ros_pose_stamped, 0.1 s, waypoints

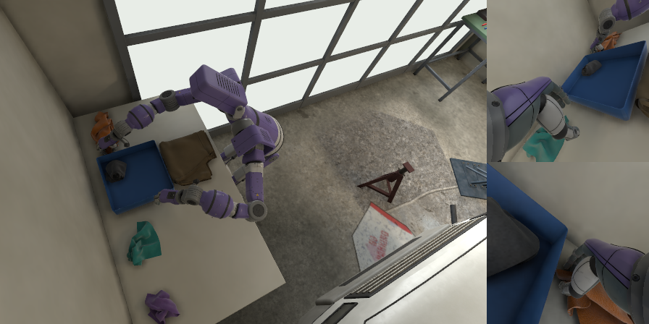R 755 -182 15, 7 -10 -99, 100 -2 7, 30, tips 15 28 123, 21 72 125, 4 73 125, -13 73 122. L 526 265 164, 15 -8 -99, -85 50 -17, 51, tips 15 -14 124, 21 -80 126, 4 -80 126, -12 -81 122. Base. Camera 530 757 1469, -29 -38 -87, -92 37 15
right_pose: {position: {x: 0.7550, y: -0.1819, z: 0.0153}, orientation: {x: 0.713, y: 0.699, z: -0.010, w: 0.061}}
right_gripper: {position: 0.0298}
right_thumb: {thumb_x: 0.0152, thumb_y: 0.0278, thumb_z: 0.1228}
right_index: {index_x: 0.0210, index_y: 0.0721, index_z: 0.1252}
right_middle: {middle_x: 0.0038, middle_y: 0.0730, middle_z: 0.1251}
right_ring: {ring_x: -0.0127, ring_y: 0.0732, ring_z: 0.1218}
left_pose: {position: {x: 0.5260, y: 0.2654, z: 0.1640}, orientation: {x: -0.495, y: 0.865, z: -0.073, w: 0.044}}
left_gripper: {position: 0.0515}
left_thumb: {thumb_x: 0.0152, thumb_y: -0.0135, thumb_z: 0.1242}
left_index: {index_x: 0.0210, index_y: -0.0801, index_z: 0.1257}
left_middle: {middle_x: 0.0038, middle_y: -0.0799, middle_z: 0.1255}
left_ring: {ring_x: -0.0124, ring_y: -0.0806, ring_z: 0.1217}
base: {forward: 0.0000, left: 0.0000, turn_left: 0.000}

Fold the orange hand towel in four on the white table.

right_pose: {position: {x: 0.7550, y: -0.1819, z: 0.0112}, orientation: {x: 0.714, y: 0.697, z: -0.010, w: 0.064}}
right_gripper: {position: 0.0361}
right_thumb: {thumb_x: 0.0151, thumb_y: 0.0204, thumb_z: 0.1249}
right_index: {index_x: 0.0209, index_y: 0.0724, index_z: 0.1258}
right_middle: {middle_x: 0.0038, middle_y: 0.0720, middle_z: 0.1259}
right_ring: {ring_x: -0.0127, ring_y: 0.0712, ring_z: 0.1218}
left_pose: {position: {x: 0.5270, y: 0.2648, z: 0.1638}, orientation: {x: -0.499, y: 0.862, z: -0.075, w: 0.045}}
left_gripper: {position: 0.0510}
left_thumb: {thumb_x: 0.0154, thumb_y: -0.0134, thumb_z: 0.1242}
left_index: {index_x: 0.0210, index_y: -0.0796, index_z: 0.1257}
left_middle: {middle_x: 0.0038, middle_y: -0.0793, middle_z: 0.1255}
left_ring: {ring_x: -0.0124, ring_y: -0.0799, ring_z: 0.1217}
base: {forward: 0.0004, left: 0.0003, turn_left: 0.000}
